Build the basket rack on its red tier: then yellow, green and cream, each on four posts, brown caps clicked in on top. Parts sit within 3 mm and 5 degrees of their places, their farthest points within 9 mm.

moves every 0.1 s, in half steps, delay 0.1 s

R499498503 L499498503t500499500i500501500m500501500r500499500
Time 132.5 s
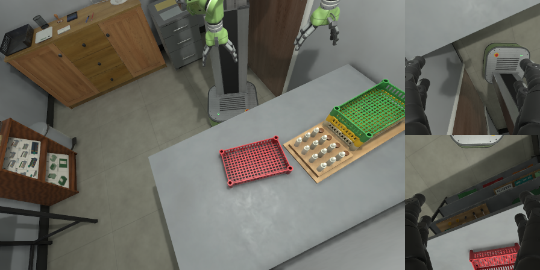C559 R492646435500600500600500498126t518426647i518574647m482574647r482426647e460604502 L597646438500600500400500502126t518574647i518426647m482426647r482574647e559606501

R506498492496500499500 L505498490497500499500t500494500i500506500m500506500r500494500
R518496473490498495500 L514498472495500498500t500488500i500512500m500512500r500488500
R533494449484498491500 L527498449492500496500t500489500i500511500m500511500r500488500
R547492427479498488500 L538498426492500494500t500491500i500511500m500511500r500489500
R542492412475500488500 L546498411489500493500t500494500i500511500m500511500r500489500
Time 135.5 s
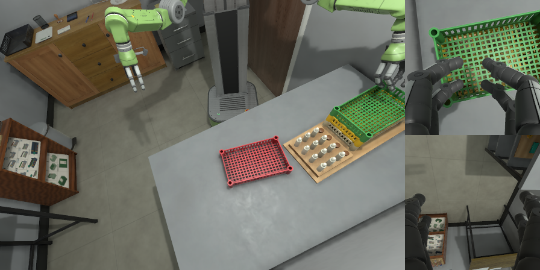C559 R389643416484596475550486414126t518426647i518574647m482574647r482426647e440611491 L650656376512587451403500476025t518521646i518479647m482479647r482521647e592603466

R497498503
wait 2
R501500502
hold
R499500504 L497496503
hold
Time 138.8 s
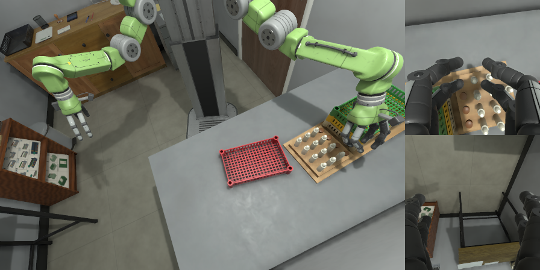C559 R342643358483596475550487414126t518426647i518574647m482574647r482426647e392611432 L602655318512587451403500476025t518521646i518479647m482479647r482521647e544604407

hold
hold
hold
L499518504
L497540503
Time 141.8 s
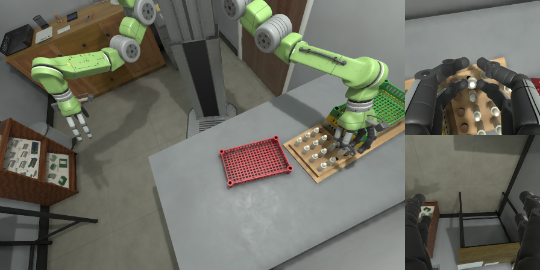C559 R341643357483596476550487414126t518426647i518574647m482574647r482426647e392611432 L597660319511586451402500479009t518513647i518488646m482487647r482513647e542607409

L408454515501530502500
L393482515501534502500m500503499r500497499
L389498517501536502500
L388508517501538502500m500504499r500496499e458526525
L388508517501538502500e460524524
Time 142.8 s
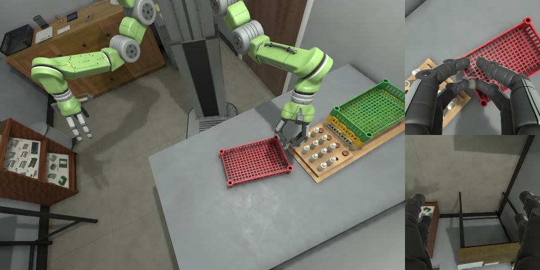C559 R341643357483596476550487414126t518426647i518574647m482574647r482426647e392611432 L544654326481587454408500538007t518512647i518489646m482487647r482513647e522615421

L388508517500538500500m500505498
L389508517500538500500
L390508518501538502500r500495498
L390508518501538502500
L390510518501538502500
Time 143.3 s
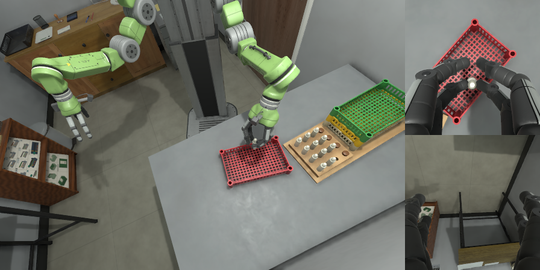C559 R341643357484596476550487414126t518426647i518574647m482574647r482426647e392611432 L515656330468587462425500566007t518512647i518489646m482487647r482513647e514617425

L392510518501536502500m500506498r500495498
L396512518501534502500
L410516516501530502500r500494498
L429522514501524502500
L455524509501514502500
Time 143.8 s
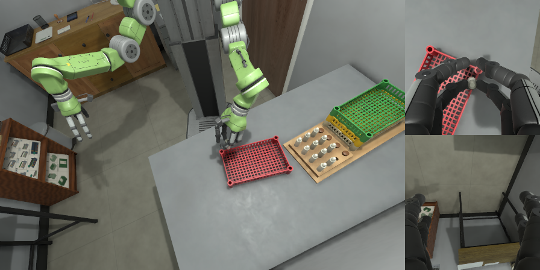C559 R341643357484596476550487414126t518426647i518574647m482574647r482426647e392611432 L489660334458587474447500585007t518512647i518489646m482487647r482512647e509618426

L477522506498508501500
Lm500507498
L499504503
hold
Lm500507498
Lr500493498
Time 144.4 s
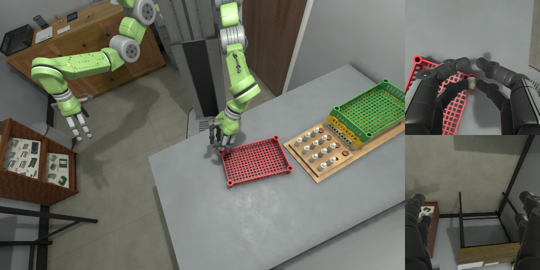C559 R341643357484596476550487414126t518426647i518574647m482574647r482426647e392611432 L484664334456587476452500588007t518512647i518489646m482488647r482513647e507619426

hold
L503498501
L504498501r500493497
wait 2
Lr500493497
Lm500508497
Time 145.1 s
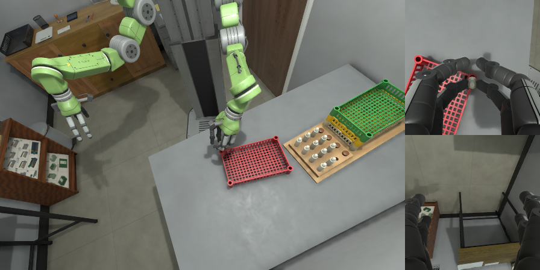C559 R341643357484596476550487414126t518426647i518574647m482574647r482426647e392611432 L484664334456587476452500588007t518512647i518489646m482488647r482512647e507619426

L498506501
L494516500501500502500r500492497
L493524498
L496524499
L499524503
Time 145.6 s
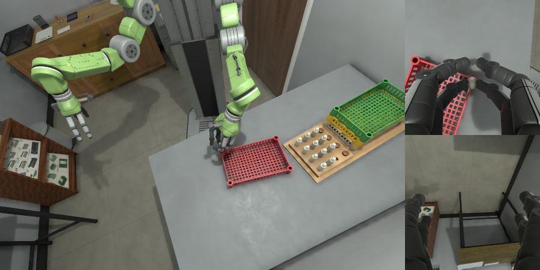C559 R341643357484596476550487414126t518426647i518574647m482574647r482426647e392611432 L483667334456586476452500588007t518512647i518489646m482488647r482512647e507619426

L499526504m500508497
L502532506
L501534504502500499500m500508497
L501530504
hold
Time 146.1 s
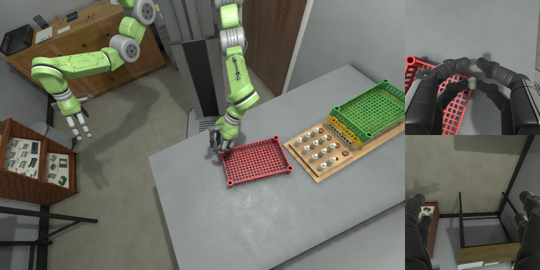C559 R341643358484596475550487414126t518426647i518574647m482574647r482426647e392611432 L483671334456586476452500588007t518512647i518489646m482488646r482512646e507620425

Re500498500 L502518506e499512504
L502510506r500491499
L501506504
L501506504
Lm500508498
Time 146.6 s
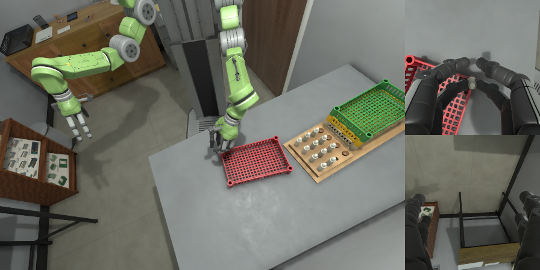C559 R341643357484596476550487414126t518426647i518574647m482574647r482426647e392611432 L483671334456587476452500588007t518512647i518489646m482488646r482512646e507621425

hold
hold
L501504504t500506500i500494500m500502498r500498498
L501502504t500509500i500490500m500497498r500503498
Lm500496498r500505498
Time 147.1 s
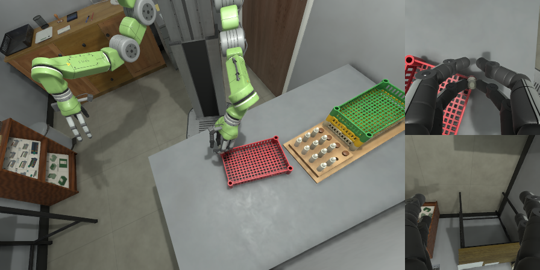C559 R341643357484596476550487414126t518426647i518574647m482574647r482426647e392611432 L483671334456587476452500588009t518513647i518488646m482487647r482512647e507621425

Lm500495499r500506499
Lm500495501r500506501
L501494502m500495501r500505501
L503478501m500497501r500503501
L511464501500496500500m500498501r500502501
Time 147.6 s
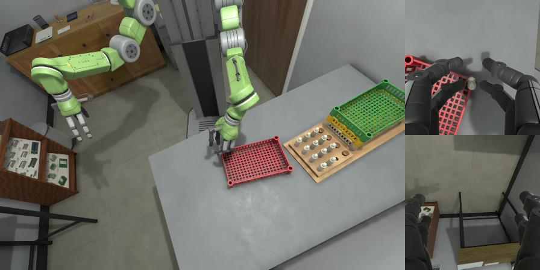C559 R341643357484596476550487414126t518426647i518574647m482574647r482426647e392611432 L483672334456587476452499588026t518521647i518479646m482482645r482519645e507621426

L542462494500486500500
L574470487500476500500
L598484484500468500500
L605494481500464500500
L609502480500462500500
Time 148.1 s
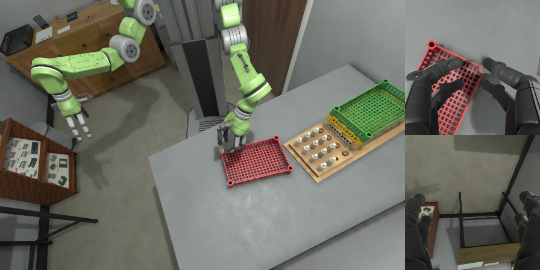C559 R341643357484596476550487414126t518426647i518574647m482574647r482426647e392611432 L496664331460587470439499580026t518521647i518479646m482479646r482521647e510619426

L609504480499460498500
L608504482499460498500
L607502480499460498500
L607502480499460498500
L605502481499460498500
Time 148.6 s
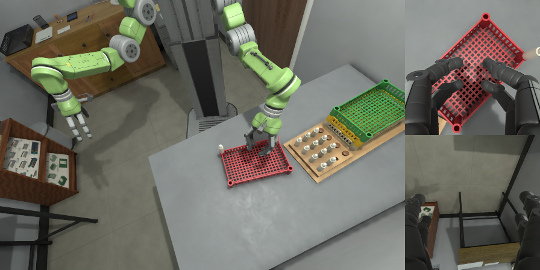C559 R341643357484596476550487414126t518426647i518574647m482574647r482426647e392611432 L524665325472587459416499555026t518521647i518479646m482479646r482521647e516619424

L606502483500462500500
L606502483499462498500
L607502480499460498500
L605502481499460498500
L607502480499460498500
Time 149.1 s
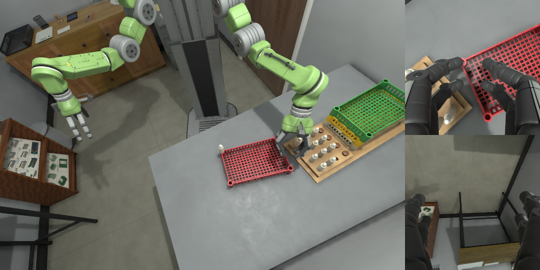C559 R341643357484596476550487414126t518426647i518574647m482574647r482426647e392611432 L552666320488587452403499523026t518521647i518479646m482479647r482521647e523616419

L606502483499462498500
L606502483499462498500
L602504482499464498500
L588508485499468498500
L570512489499474498500
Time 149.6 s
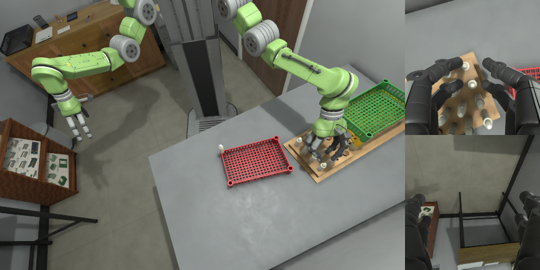C559 R341643357484596476550487414126t518426647i518574647m482574647r482426647e392611432 L579667315504587451400499490026t518521647i518479646m482479647r482521647e534611410

L547516495499482498500
L527516497499490498500
hold
L501502502
hold
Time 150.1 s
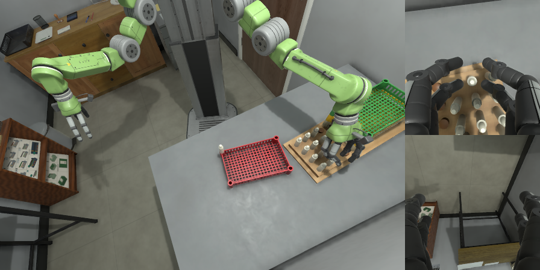C559 R341643357483596476550487414126t518426647i518574647m482574647r482426647e392611432 L591671314511587452403499476026t518521647i518479646m482479647r482521647e539608406

hold
hold
hold
L498498501
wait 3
L498514501t500495500i500505500m500505500r500495500
L500530500i500510500
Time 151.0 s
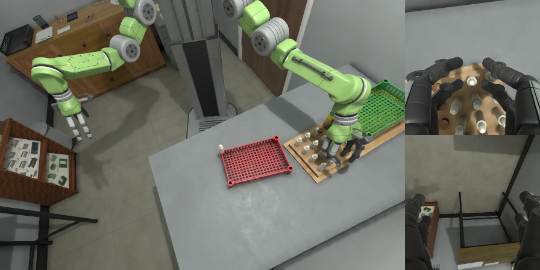C559 R341643357483596476550487414126t518426647i518574647m482574647r482426647e392611432 L591671313511587451403500476026t518521647i518479646m482479647r482521647e539608406

L499534503t500495500i500504500m500505500r500495500
L501526502t500495500i500505500m500505500r500495500
L499514503t500496500i500503500m500505500r500495500
Lt500492497i500512496m500511496r500489496
Lt500499500i500502500m500502500r500498500
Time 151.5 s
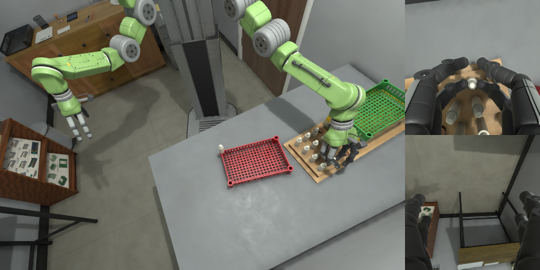C559 R341643357483596476550487414126t518426647i518574647m482574647r482426647e392611432 L591678313511587452403500476009t518512647i518487646m482487647r482513647e539608405

Li500499501r500499500
hold
L501494502m500502500r500498500
L501478502r500497500
L498458501m500503499
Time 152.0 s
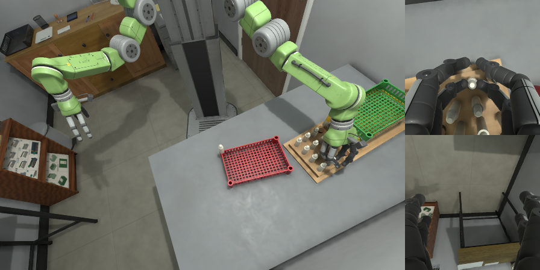C559 R341643357483596476550487414126t518426647i518574647m482574647r482426647e392611432 L591677313511587451403500476007t518512647i518489647m482487647r482513647e539608405

L494438502m500503499r500497499
L487420500
L468412498m500503499r500497499
L443412494m500504499r500497499
L416434489
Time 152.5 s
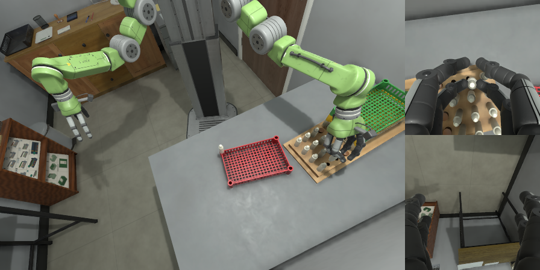C559 R341643357483596476550487414126t518426647i518574647m482574647r482426647e392611432 L589662313512586451403500476007t518512647i518489647m482487647r482513647e537607407

L396458485500500500500r500496498
L385486484
L383500485m500504498
L385508486m500505498r500496498
L387508486
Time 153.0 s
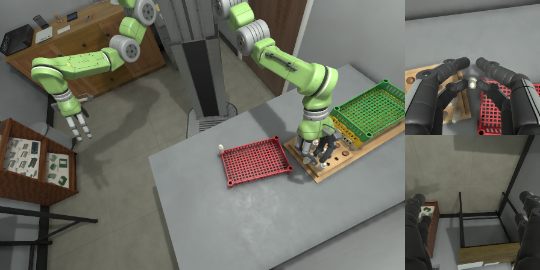C559 R341643357483596476550487414126t518426647i518574647m482574647r482426647e392611432 L560653309512586451403500476007t518512647i518489647m482487647r482513647e524608410

L385508486r500495498
L385508484m500505498
L385508484
L385508484
L387510486m500505498
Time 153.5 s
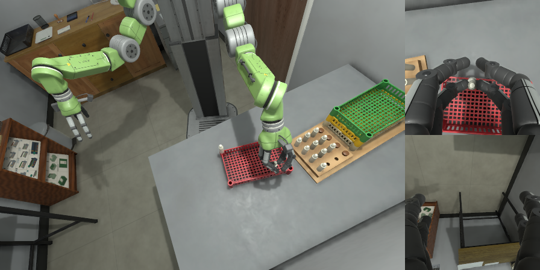C559 R341643357483596476550487414126t518426647i518574647m482574647r482426647e392611432 L531655304512586451403500476007t518512647i518489647m482488647r482513647e513610411

L387510486r500494498
L388512487
L392514486
L408518489m500506498
L425520492
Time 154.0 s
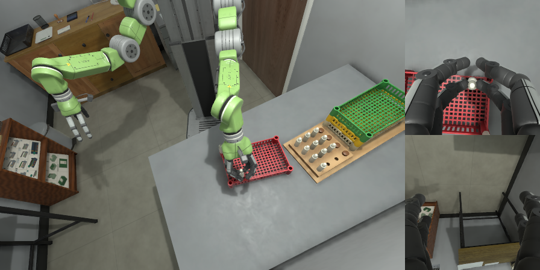C559 R341643357484596476550487414126t518426647i518574647m482574647r482426647e392611432 L505659300512587451403500476007t518512647i518489647m482488647r482513647e503609408

L452524495r500493498
L474520498
L492514501
Lr500493498
hold
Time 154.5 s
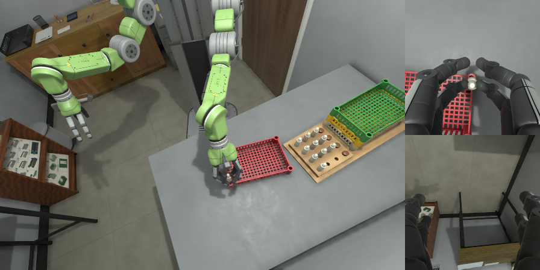C559 R341643357484596476550487414126t518426647i518574647m482574647r482426647e392611432 L493664298512586451403500476007t518512647i518489647m482487647r482512647e498609405

Lm500507498
hold
hold
L503500503m500507497
hold
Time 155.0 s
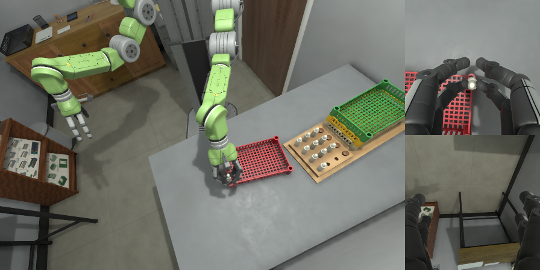C559 R341643357484596476550487414126t518426647i518574647m482574647r482426647e392611432 L493664298512587451403500476007t518512647i518489647m482487647r482512647e498609405

L503498503
Lm500507497r500492497
hold
hold
L503508497501500502500
L506518492m500508497
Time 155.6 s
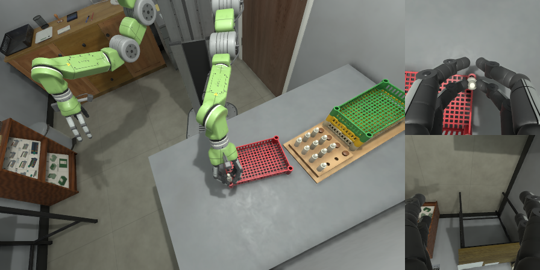C559 R341643357484596476550487414126t518426647i518574647m482574647r482426647e392611432 L493664298512587451403500476007t518512647i518489647m482488647r482512647e498609405

L506522492501500502500
L503518497
L503520501r500492496
L501520504
L502526506
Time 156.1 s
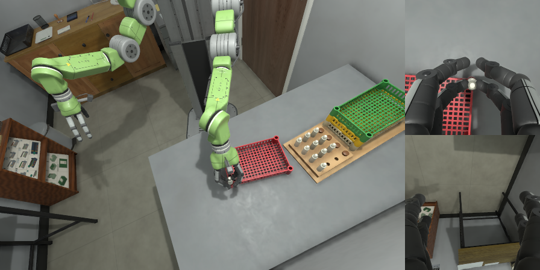C559 R341643357484596476550487414126t518426647i518574647m482574647r482426647e392611432 L494668296511587451403499476007t518512647i518489647m482488646r482512647e499609403

L501532504
L503534503r500491497
L503534503
L502528506m500508499r500491498
L503526508
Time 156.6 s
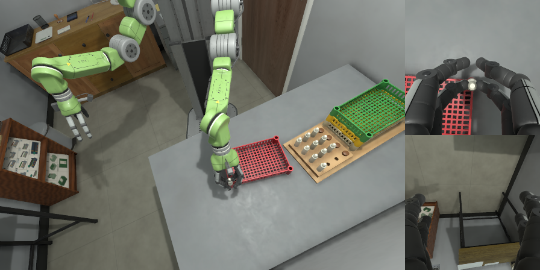C559 R341643357484596476550487414126t518426647i518574647m482574647r482426647e392611432 L494671296511586451403499476007t518512647i518489647m482488645r482512646e499610403

L503516508m500508499
L502508506m500508499
L503506503
hold
hold
